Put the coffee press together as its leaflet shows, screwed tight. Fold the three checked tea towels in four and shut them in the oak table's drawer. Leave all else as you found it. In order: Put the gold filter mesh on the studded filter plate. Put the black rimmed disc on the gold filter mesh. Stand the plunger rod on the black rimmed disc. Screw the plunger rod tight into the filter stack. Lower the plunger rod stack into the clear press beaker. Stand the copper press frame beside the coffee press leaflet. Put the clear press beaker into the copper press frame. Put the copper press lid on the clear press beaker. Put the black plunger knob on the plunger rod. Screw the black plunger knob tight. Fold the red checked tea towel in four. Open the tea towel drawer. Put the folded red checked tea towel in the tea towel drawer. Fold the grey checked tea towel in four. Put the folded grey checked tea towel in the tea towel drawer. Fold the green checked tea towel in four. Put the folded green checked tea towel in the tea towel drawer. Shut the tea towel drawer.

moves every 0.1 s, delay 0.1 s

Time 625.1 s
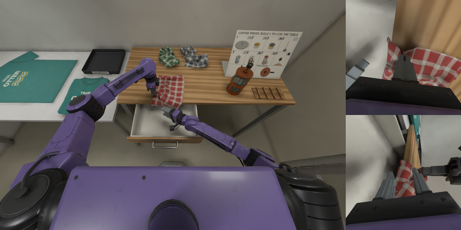C562 R484666345422529555476404517042e591633262 L468657372500600500498500600002e419594305 E500562

L497506479500503500500e483507492
L497510480e485507492
L498514481
L499517486
L499519493
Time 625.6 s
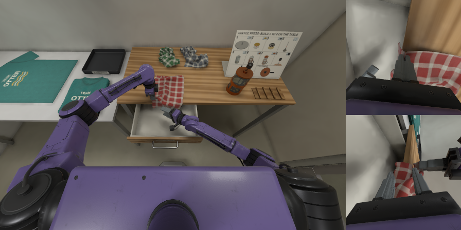C562 R484666345422529555476404517042e591633263 L467660363500600501501499600002e412597301 E500562

L499518503499500500500
L500515510
L500510513
L500506511
hold
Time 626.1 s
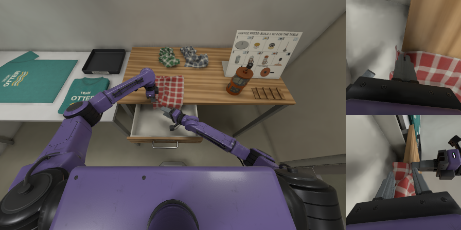C562 R484666345422529555476404517042e591633262 L467666365500600499501501600002e414599301 E500562

hold
hold
L500501500
hold
hold
